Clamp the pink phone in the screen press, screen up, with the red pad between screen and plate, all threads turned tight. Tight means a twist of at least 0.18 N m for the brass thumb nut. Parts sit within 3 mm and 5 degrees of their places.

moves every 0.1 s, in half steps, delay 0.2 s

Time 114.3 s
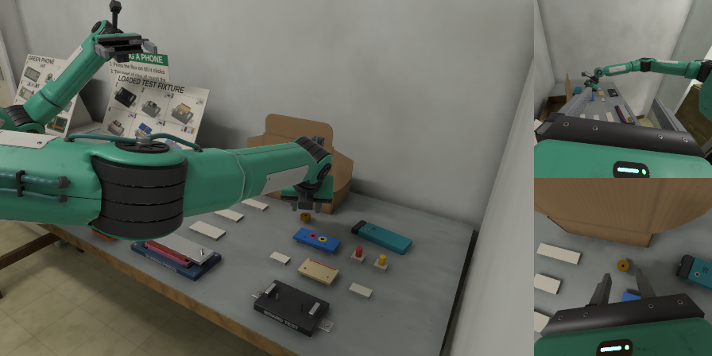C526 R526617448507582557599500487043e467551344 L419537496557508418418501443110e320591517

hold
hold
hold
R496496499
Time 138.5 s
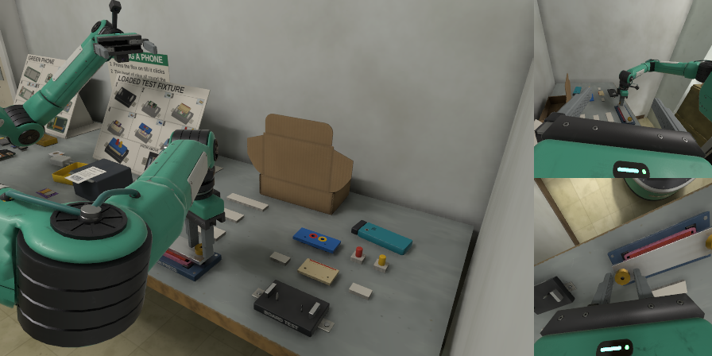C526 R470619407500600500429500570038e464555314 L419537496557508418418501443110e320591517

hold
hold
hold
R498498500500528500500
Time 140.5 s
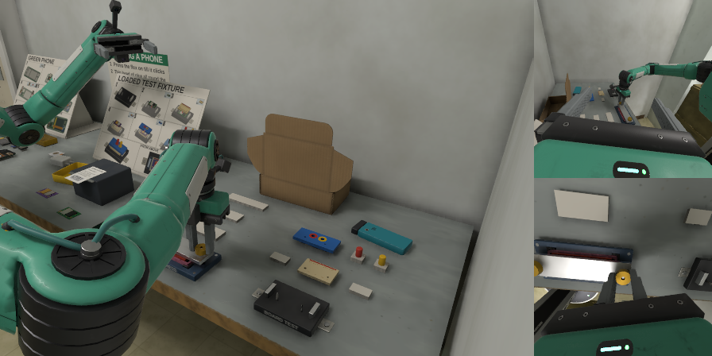C526 R470619407500600501593500463025e462563314 L419537496557508418418501443110e320591517

R495498497498612500500
R495498497498612500500
R493498496498612500500
R492498498498610500500
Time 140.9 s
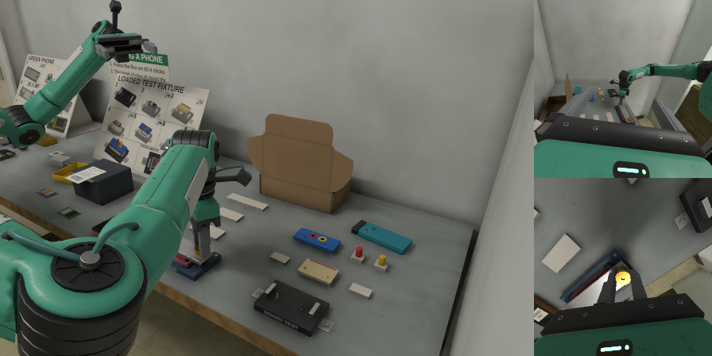C526 R471619407500600501537501407025e461565314 L419537496557508418418501443110e320591517

R492498498498610500500
R492498498498612500500
R492498500500612500500
R494498501500610500500e496514507
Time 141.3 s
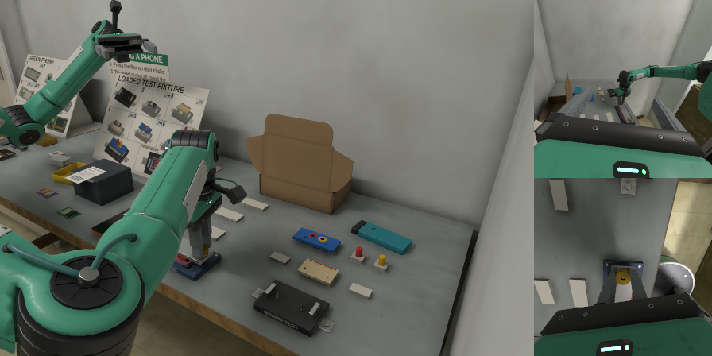C526 R471619407500600500459501409025e460569314 L419537496557508418418501443110e320591517

R494498501500610500500
R494498501500584500500
R494498501500540500500
hold
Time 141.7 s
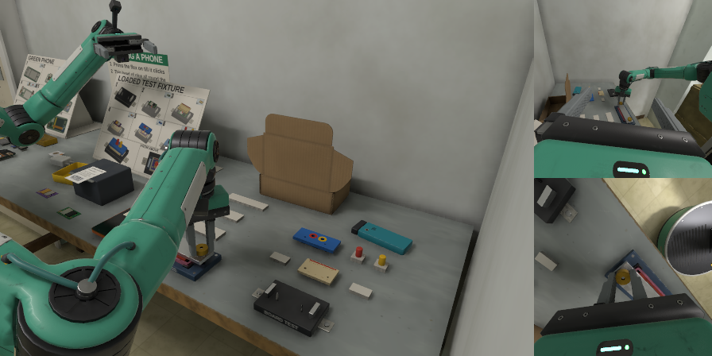C526 R470619407500600500406500465025e459572314 L419537496557508418418501443110e320591517

hold
R494498501500498500513
hold
hold
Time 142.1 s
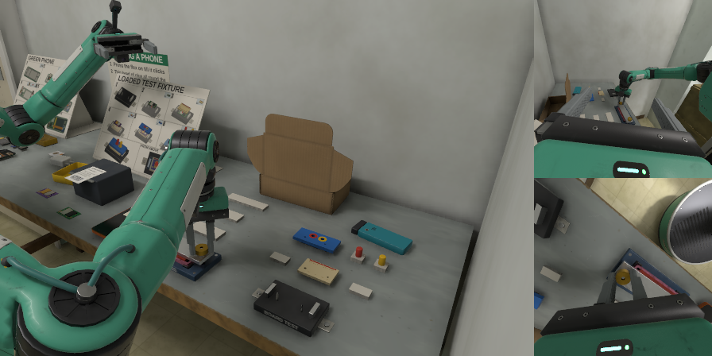C526 R470619407500600500403500474029e459573314 L419537496557508418418501443110e320591517

hold
R500498500500490500500
R500498500500450500500
R498498500500408500500
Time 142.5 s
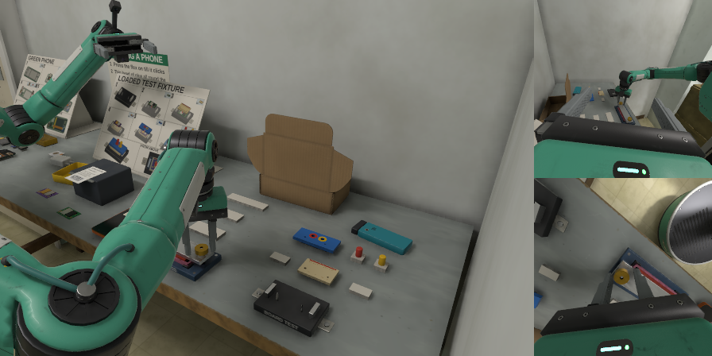C526 R470619407500600500404500473038e459573315 L419537496557508418418501443110e320591517

R499498498500388500500
R498498500500384500500
R498498500500384502500
R498498500500386502500
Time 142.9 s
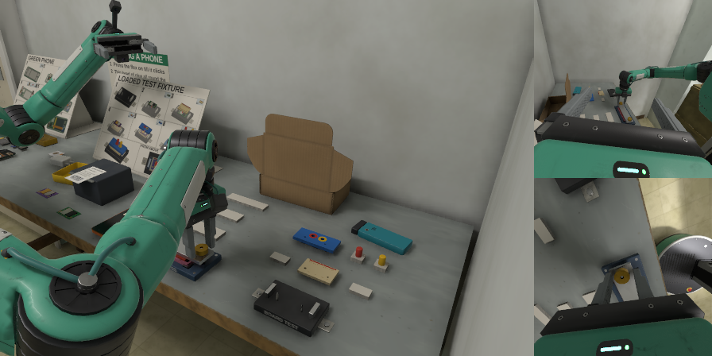C526 R470619407500600500439500421038e459571314 L419537496557508418418501443110e320591517

R500498498502386500500
R499498498502384500500
R499498498500384500500
R498498500500384500500e507480504
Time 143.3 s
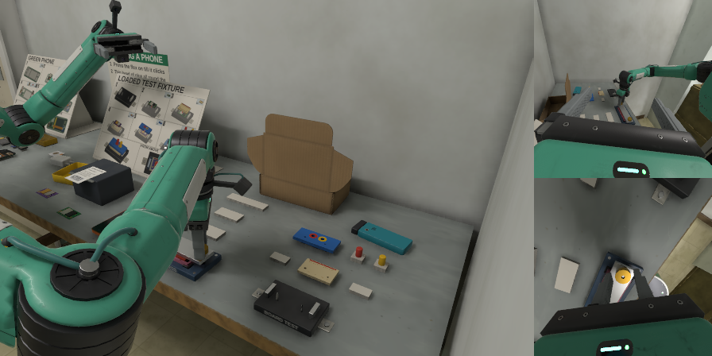C526 R470619407500600500518500402038e461567314 L419537496557508418418501443110e320591517

R498498500500386502500
R500496500500386502500
R498498500500384502500
R498498500502384500500
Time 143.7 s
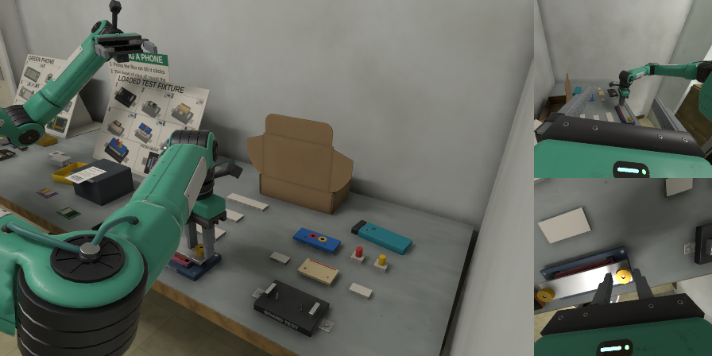C526 R470619407500600500585500447038e462564314 L419537496557508418418501443110e320591517

R499498498502384500500
R500498498500384500500
R498498500500384500500
R498498500500386502500
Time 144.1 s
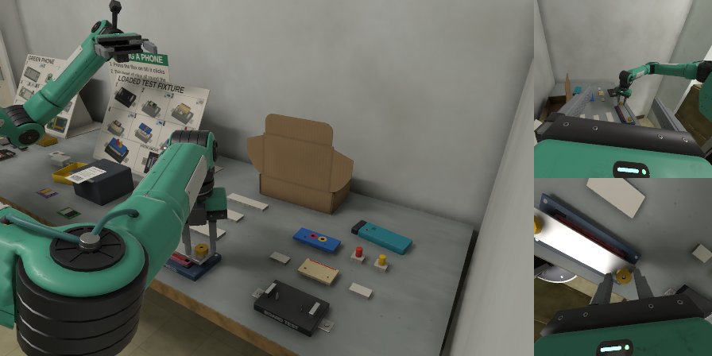C526 R470619407500600500596500528038e462561314 L419537496557508418418501443110e320591517

R498498500500386502500
R498498500500384502500e505484505
R498498500500384500500
R500498498500386500500
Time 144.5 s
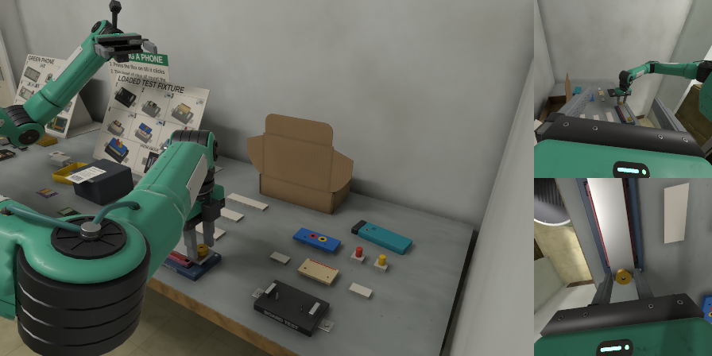C526 R470619407500600500544500590038e463559314 L419537496557508418418501443110e320591517

R499498498500386502500
R499498498500384502500
R498498500500384500500
R498498500500396500500
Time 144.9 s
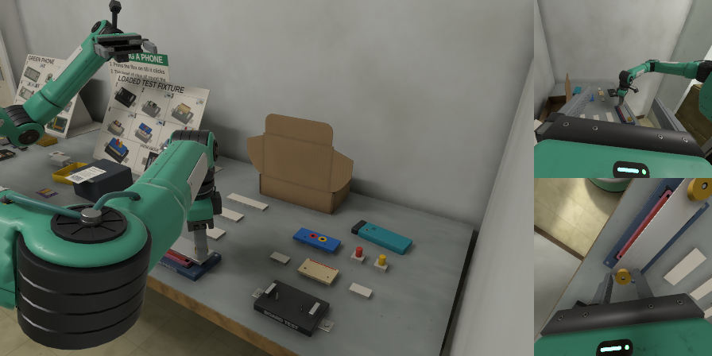C526 R470619407500600500463500593038e464556314 L419537496557508418418501443110e320591517

R498498500500436500500
hold
R499498498500496500500
hold
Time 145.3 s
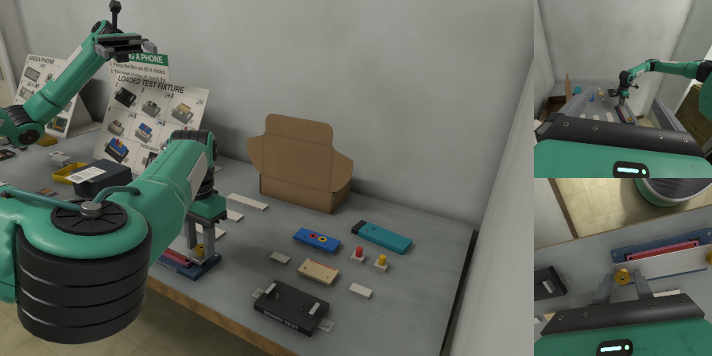C526 R470619407500600500417500556038e464554314 L419537496557508418418501443110e320591517

hold
R498498500500502500462
hold
hold
hold
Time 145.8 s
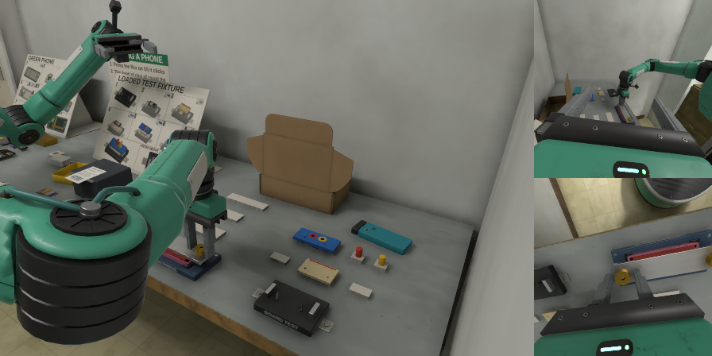C526 R470619407500600500417500556038e464554314 L419537496557508418418501443110e320591517

R498498501502510500500
R498498501502550500500
R498498501500592500500e500506502
R498498500500612500500
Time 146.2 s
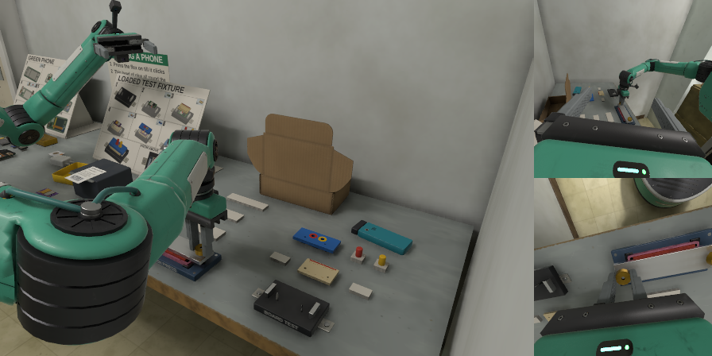C526 R470619407500600500419500558025e464555314 L419537496557508418418501443110e320591517

R498498500500614498500
R498498500500616498500
R498498500500616498500
R499498498500616498500
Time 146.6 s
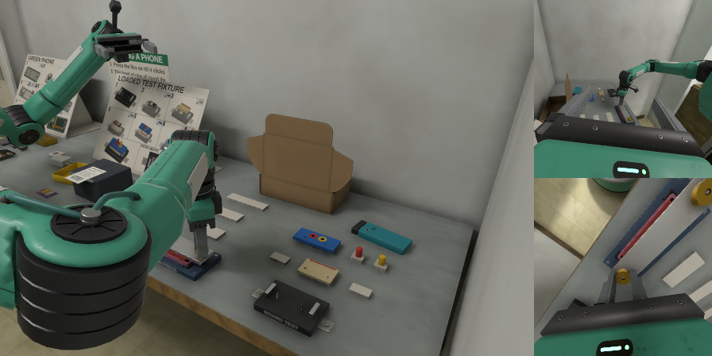C526 R470619407500600500478500598025e464556314 L419537496557508418418501443110e320591517

R499498498500614498500e499508504
R499498498500616498500
R499498498499616498500
R499498498499616498500
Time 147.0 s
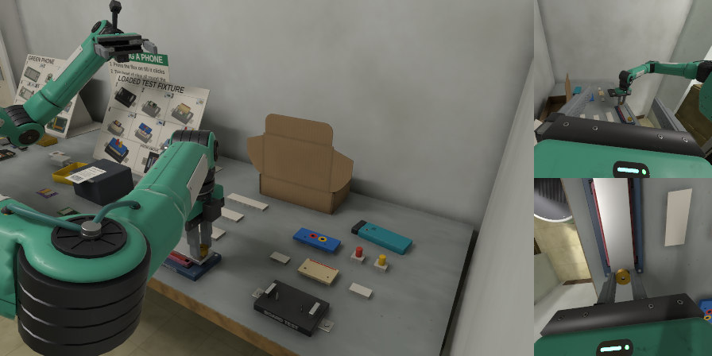C526 R470619407500600500557500582025e463559314 L419537496557508418418501443110e320591517

R497498497500616498500
R497498497500616498500
R497498497499614498500
R495498497498614500500e499508506
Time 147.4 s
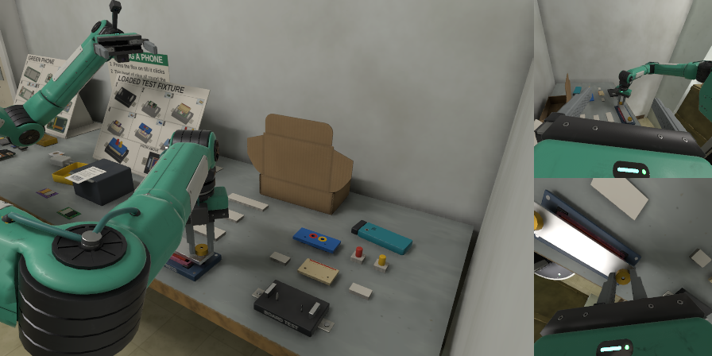C526 R470619407500600500599500512025e462561314 L419537496557508418418501443110e320591517

R495498497498616500500
R495498497498616500500
R495498497498616500500
R493498496498614500500
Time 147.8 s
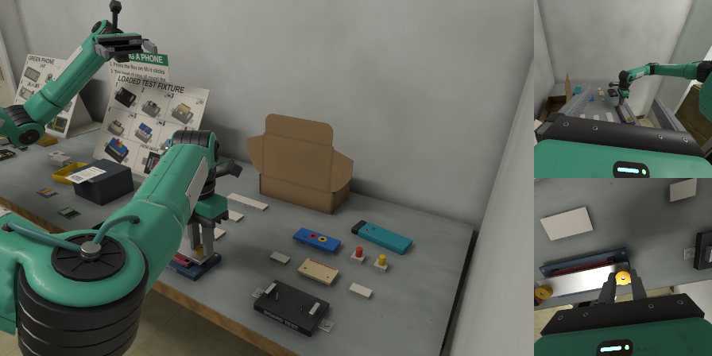C526 R470619407500600501576501435025e462563314 L419537496557508418418501443110e320591517

R492498498498614500500
R492498498498616500500
R492498498498616500500
R492498498498616500500
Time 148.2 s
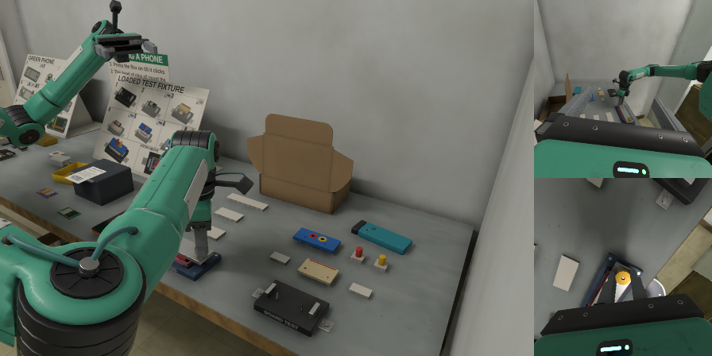C526 R471619407500600501503501400025e461567314 L419537496557508418418501443110e320591517

R492498500500614500500
R494498501500614500500e496516507
R494498501500604500500
R494498501500566500500
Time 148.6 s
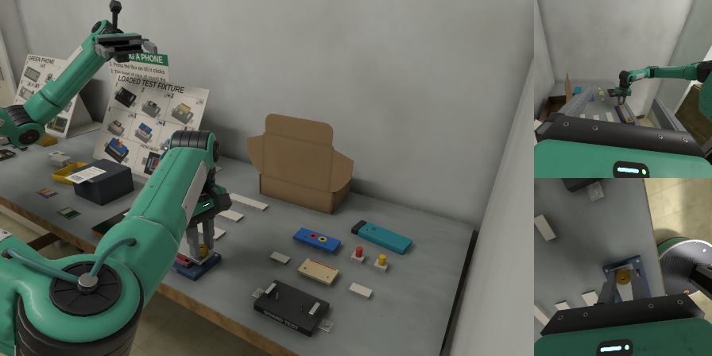C526 R471619407500600500428501431025e459571314 L419537496557508418418501443110e320591517

hold
hold
R494498501500498500513
hold
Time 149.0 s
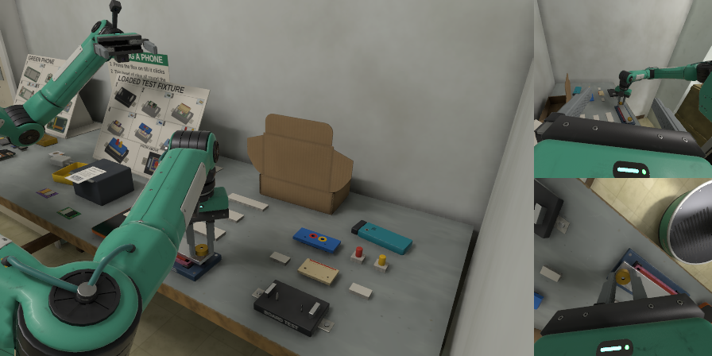C526 R470619407500600500403500474025e459573314 L419537496557508418418501443110e320591517

hold
R500500500500472500500
R500500500500430500500
R500498500500402500500
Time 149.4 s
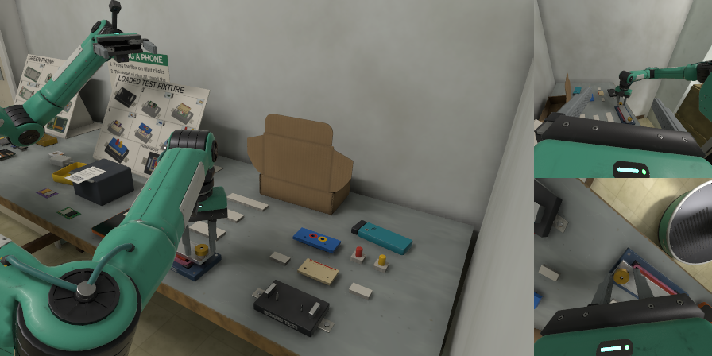C526 R470619407500600500404500474038e459573315 L418537496557508418418501443110e320591517

R498496500500392500500
R499496498500392502500
R499498498500392502500
R498498500502392500500
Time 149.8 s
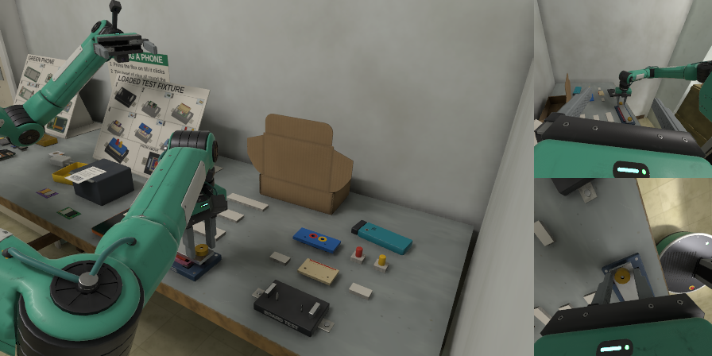C526 R470619407500600500436500423038e460570315 L419537496557508418418501443110e320591517

R498498500502392500500
R499498498500392500500
R500498498500392500500e507480506
R498498500500390500500
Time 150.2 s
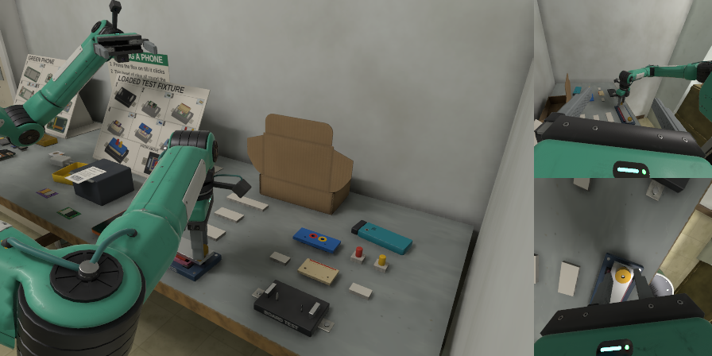C526 R470619407500600500509500400038e461567314 L419537496557508418418501443110e320591517

R498498500500390500500
R498498500500392502500
R498498500500392502500
R498498500501392502500
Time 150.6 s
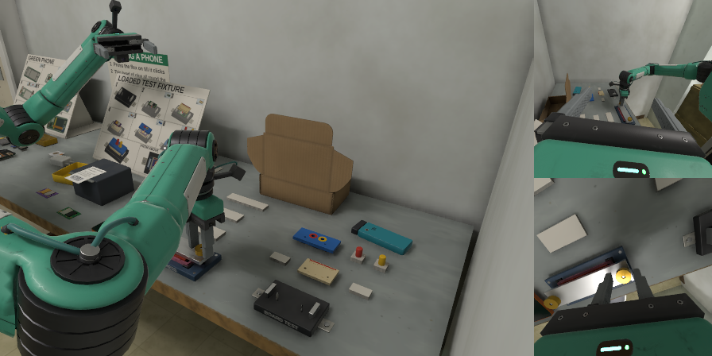C526 R470619407500600500577500436038e462564314 L419537496557508418418501443110e320591517

R499498498502392500500
R499498498500392500500
R498498500500390500500
R500498500500390502500
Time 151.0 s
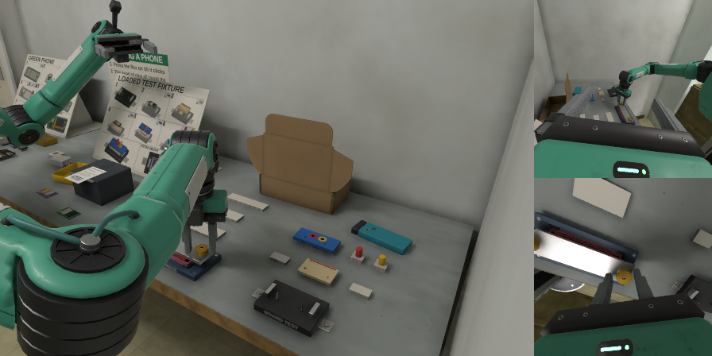C526 R470619407500600500600500509038e462561314 L419537496557508418418501443110e320591517

R500498500500392502500
R499498498500392500500
R498498500502392500500e505482505
R498498500500392502500
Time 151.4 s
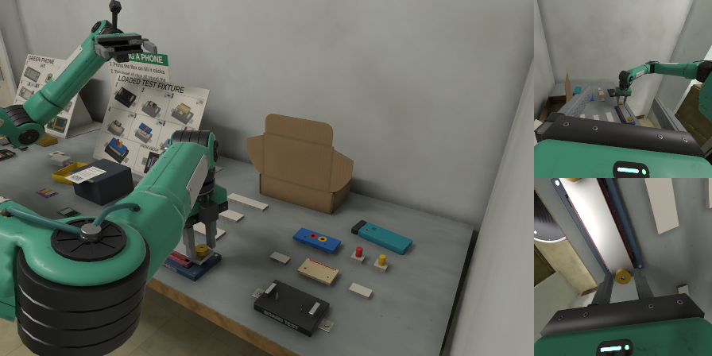C526 R470619407500600500564500577038e463559314 L419537496557508418418501443110e320591517

R499498498500392502500
R499498498500390500500
R499498498500392500500
R498498500500392500500
